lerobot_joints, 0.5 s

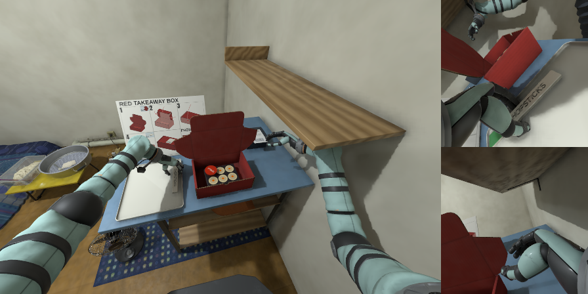R joints 24 30 20 94 90 -74 54, 570 -317 984, 28 86 -42, 95 -31 0, 26, tips 13 20 105, 18 58 106, 4 58 105. L joints 66 20 -35 33 111 -87 -55, 602 108 816, 0 -1 -100, -2 100 -1, 35, tips 13 -15 105, 18 -64 105, 3 -62 105. Torso joints 254. Base. Head -11 36. Camera 138 -17 1387, 72 -15 -68, -19 -98 2
{"right_j1.pos": 23.6, "right_j2.pos": 29.7, "right_j3.pos": 19.7, "right_j4.pos": 94.4, "right_j5.pos": 90.3, "right_j6.pos": -74.4, "right_j7.pos": 54.1, "right_grip.pos": 32, "right_thumb_x.pos": 12.7, "right_thumb_y.pos": 20.1, "right_thumb_z.pos": 104.8, "right_index_x.pos": 17.7, "right_index_y.pos": 58.0, "right_index_z.pos": 105.7, "right_middle_x.pos": 3.5, "right_middle_y.pos": 58.4, "right_middle_z.pos": 105.4, "left_j1.pos": 65.9, "left_j2.pos": 20.2, "left_j3.pos": -35.4, "left_j4.pos": 33.3, "left_j5.pos": 110.5, "left_j6.pos": -87.2, "left_j7.pos": -55.2, "left_grip.pos": 44, "left_thumb_x.pos": 12.9, "left_thumb_y.pos": -14.8, "left_thumb_z.pos": 104.6, "left_index_x.pos": 17.6, "left_index_y.pos": -63.7, "left_index_z.pos": 105.4, "left_middle_x.pos": 3.4, "left_middle_y.pos": -61.5, "left_middle_z.pos": 104.6, "t1.pos": 254.1, "forward.pos": 0.0, "left.pos": 0.0, "turn_left.pos": 0.0, "pan.pos": -10.7, "tilt.pos": 36.1}

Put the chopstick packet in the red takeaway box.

{"right_j1.pos": 23.5, "right_j2.pos": 29.8, "right_j3.pos": 19.7, "right_j4.pos": 94.6, "right_j5.pos": 90.4, "right_j6.pos": -74.5, "right_j7.pos": 54.2, "right_grip.pos": 31, "right_thumb_x.pos": 12.7, "right_thumb_y.pos": 20.0, "right_thumb_z.pos": 104.7, "right_index_x.pos": 17.7, "right_index_y.pos": 57.9, "right_index_z.pos": 105.7, "right_middle_x.pos": 3.5, "right_middle_y.pos": 58.4, "right_middle_z.pos": 105.4, "left_j1.pos": 66.0, "left_j2.pos": 20.1, "left_j3.pos": -35.6, "left_j4.pos": 33.6, "left_j5.pos": 110.2, "left_j6.pos": -87.3, "left_j7.pos": -54.7, "left_grip.pos": 10, "left_thumb_x.pos": 13.0, "left_thumb_y.pos": -22.7, "left_thumb_z.pos": 104.7, "left_index_x.pos": 17.6, "left_index_y.pos": -53.8, "left_index_z.pos": 105.4, "left_middle_x.pos": 3.5, "left_middle_y.pos": -52.4, "left_middle_z.pos": 105.4, "t1.pos": 253.9, "forward.pos": -0.1, "left.pos": 0.1, "turn_left.pos": 0.0, "pan.pos": -10.7, "tilt.pos": 36.1}
